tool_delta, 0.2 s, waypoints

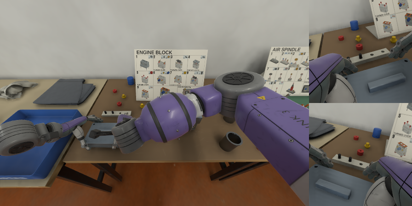R -161 416 234, -42 91 0, -1 0 100, 96, tips 16 -20 119, 21 114 120, 4 115 120, -12 115 117. L -269 429 235, 42 91 0, 0 0 -100, 96, tips 15 20 118, 21 -114 119, 4 -114 121, -12 -115 117. Base. Head 0 45. Camera 1264, 0 71 71, 100 0 0

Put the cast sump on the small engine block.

R496500510500500501500t499504501i500498501m500499500r500496502 L497499504500500501500t500499501i500502501m500501500r500503502 E500500
